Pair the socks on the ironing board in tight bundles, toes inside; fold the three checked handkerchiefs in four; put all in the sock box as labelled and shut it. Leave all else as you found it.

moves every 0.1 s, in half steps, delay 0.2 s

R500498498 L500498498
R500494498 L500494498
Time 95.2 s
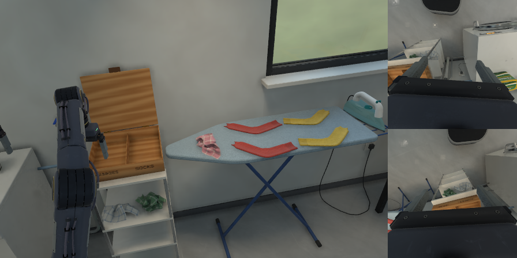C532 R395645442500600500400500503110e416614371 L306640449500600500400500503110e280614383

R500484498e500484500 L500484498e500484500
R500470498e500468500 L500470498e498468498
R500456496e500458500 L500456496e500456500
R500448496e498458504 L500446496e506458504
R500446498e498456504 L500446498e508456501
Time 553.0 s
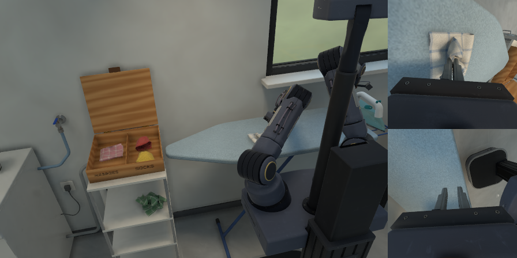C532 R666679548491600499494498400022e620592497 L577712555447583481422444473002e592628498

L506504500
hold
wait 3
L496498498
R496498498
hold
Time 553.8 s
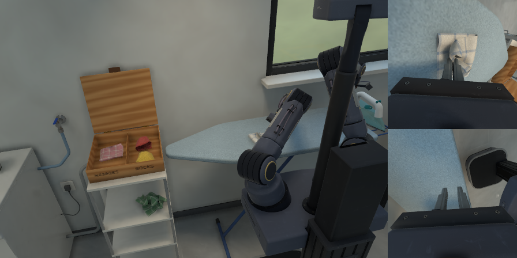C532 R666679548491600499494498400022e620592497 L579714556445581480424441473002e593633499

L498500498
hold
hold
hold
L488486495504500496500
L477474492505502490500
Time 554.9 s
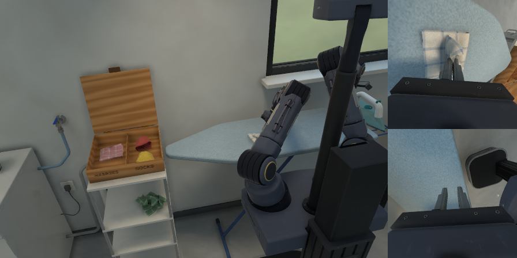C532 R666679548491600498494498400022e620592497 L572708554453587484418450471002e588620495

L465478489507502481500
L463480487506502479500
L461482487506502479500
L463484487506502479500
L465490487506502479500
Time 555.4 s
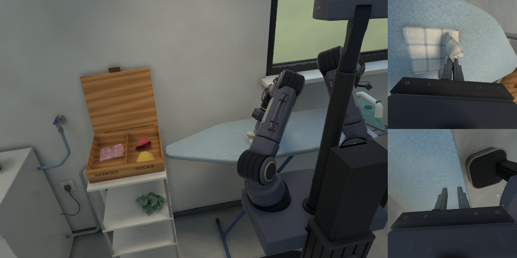C532 R666679548491600498494498400022e620592497 L563702552468594490410466471002e577607490

L463498487507502481500
L463504487505502484500
L465508489505502486500
L467510489505502486500
L473510490505502486500
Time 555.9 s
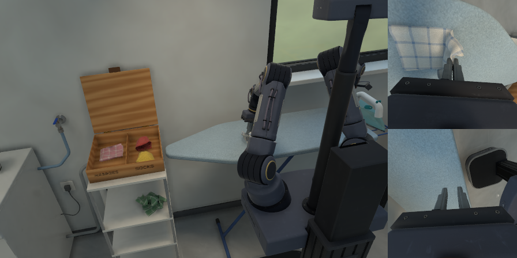C532 R666679548491600498494498400022e620592497 L554702549483598495406482471002e566599488

L481508493505502488500
L496506496502500496500
L508504501499498508500
L520502504495498514500
L529500506495498514500
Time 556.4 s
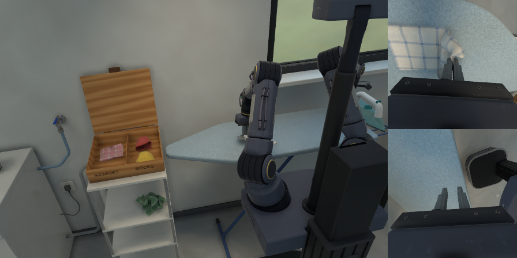C532 R665679548491600499494498400022e620592497 L550705548489599497405489471002e560597488

L531500506495498514500
L531502506495500516500
L533504507495500518500
L533506507493498519500
L533508507494498521500
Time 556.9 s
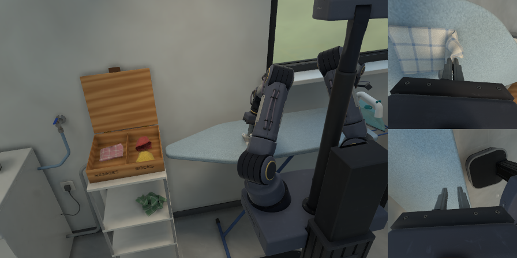C532 R666679548491600499494498400022e620592497 L559705550474596492408473471002e573604490

L533510509494498521500
L533510507494498521500
L531510508493498519500
L531510506495500516500
L527510506495500514500e535546511
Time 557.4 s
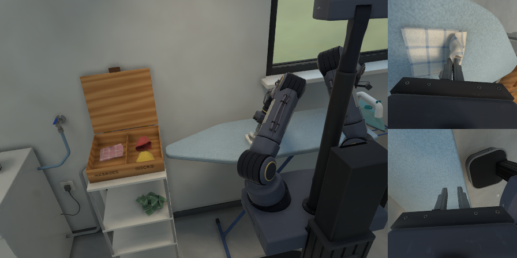C532 R666679548491600499494498400022e620592497 L568708553457589486415455472002e585616494

L525510506497498512500
L525512506497498510500
L520510504497498510500
L516508503497498510500
L514506503497498508500
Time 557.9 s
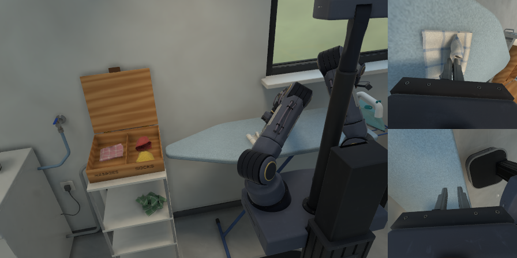C532 R666679548491600499494498400022e620591497 L575711555447583482422444473002e592627497

L512504501
L508504501500500500500
L506502500
hold
hold
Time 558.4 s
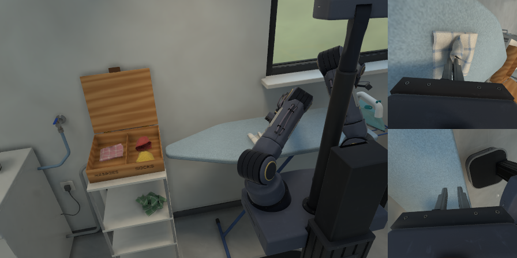C532 R666679548491600499494498400022e620591497 L578713556445581480424441473002e593632499

hold
L500498498500500500520
L502500500502500498500
hold
L500498498
L500498498500500498500
hold
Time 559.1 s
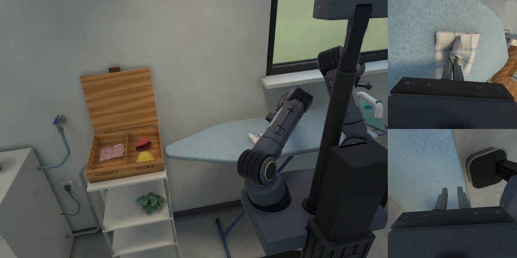C532 R666679548491600499494498400022e620591497 L579713556445582481423442472007e593631498

L500498498502500496500
hold
hold
L500500498500500498500
L502500500503500490500
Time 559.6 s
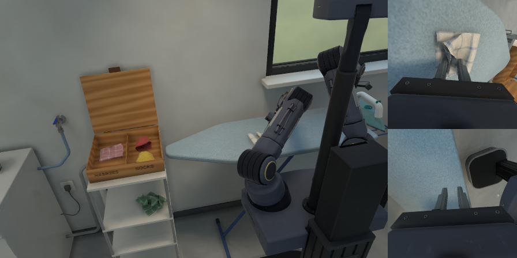C532 R666679548491600499494498400022e620591497 L579713556447583481422444472022e593630498

L504500500507500481500
L508500501508500477500
L514502503510500475500
L518502505510500475500
L518502505508500477500
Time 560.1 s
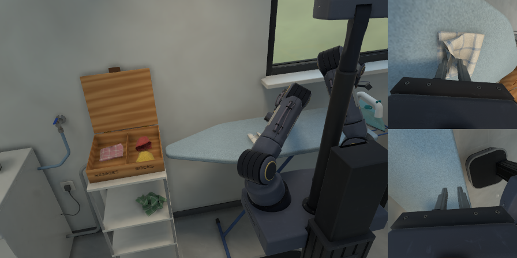C532 R666679548491600499494498400022e620591497 L581713557459590485415456470022e589624497

L516502505506500479500
L516502505506500479500
L516502505507500481500
L518502505507500481500
L518502505507500481500
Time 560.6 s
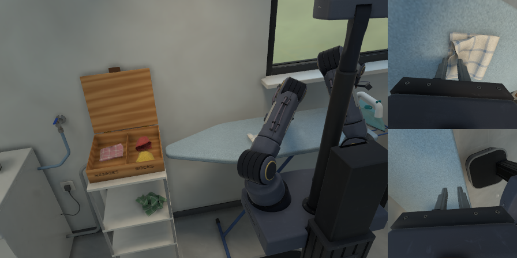C532 R666679548491600498494498400022e620591497 L586714559477597492409476467022e584618497

L516500505507500481500
L514500503507500481500
L512498503507500483508
L512488503505500490500
L510476501
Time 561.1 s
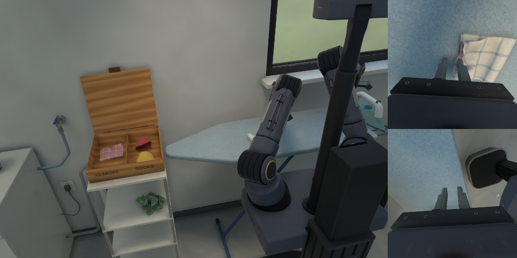C532 R666679548491600499494498400022e620591497 L590715560494600497406493467022e579614497

L508466501
L506462500500500500520
L498464496
L489468493
L479474490500500502500
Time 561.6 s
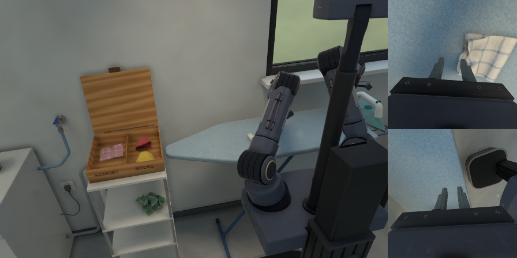C532 R666679548491600499494498400022e620591497 L593709561496600499406496466044e578612495

L471474484
L460476479498500502500e487478483
L458480479
L473488486
L490494495
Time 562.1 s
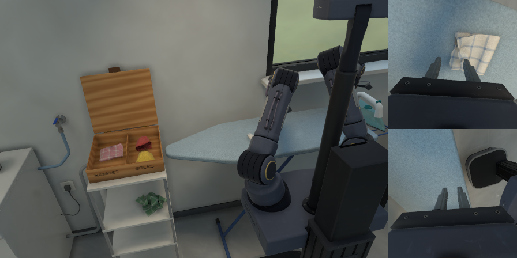C532 R666679548491600498494498400022e620592497 L586701558495600499406495466050e574605491

hold
hold
L479504492502502498504
L459508485502504494500
L448508482501506492500
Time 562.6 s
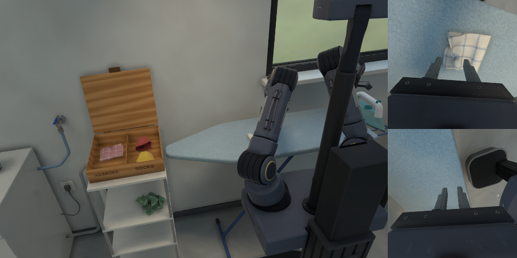C532 R666679548491600499494498400022e620592497 L583701557495600498406495467050e573604490

L450508482502506494500
L450510482504506494500
L451510484504506494500
L451510484502506494500
L455508485502506494500
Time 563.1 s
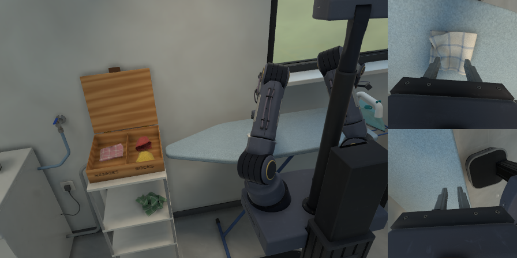C532 R666679548491600498494498400022e620592497 L570704553501600501404502472054e562598489

L471504488
L490500495
hold
hold
L500510500500498500494
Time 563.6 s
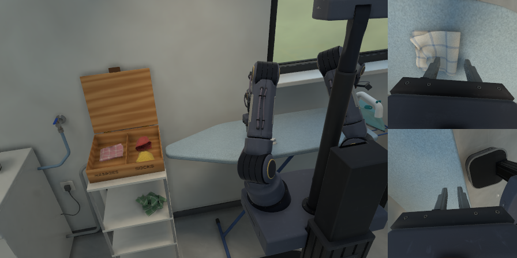C532 R666679548491600499494498400022e620592497 L563705551505600501403505475054e556597489

L502520500
L502524502498496502500
L502522502
L502524500498496502500
L502522500
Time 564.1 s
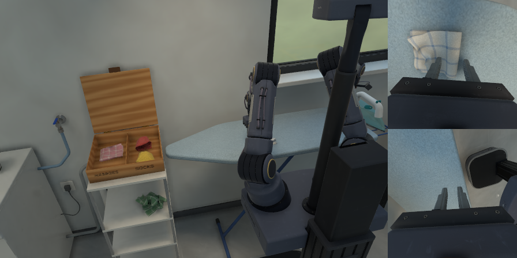C532 R666679548491600499494498400022e620592497 L563709551504600500404504473048e558600492

L500514500
hold
hold
hold
L500500498
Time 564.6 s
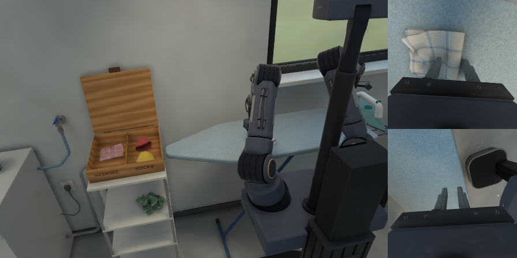C532 R666679548491600499494498400022e620592497 L564713552503600500404503472048e559602494

L500504498
L500506498
L498506498
L500508498502500502500
L500508498
L500508498
